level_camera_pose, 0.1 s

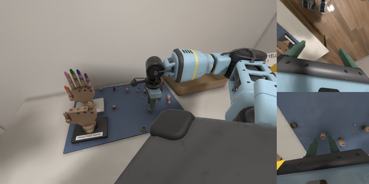R 64 419 399, 0 100 0, -19 0 98, 34. L -262 121 -103, 0 100 0, -61 0 -79, 110. Base. Head -52 40. Camera 487, 0 64 76, 100 0 0
R516605350500600500481500598034 L435530224500600500439500421110 B500500500 E500500

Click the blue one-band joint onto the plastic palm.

R516611350500600500481500598034
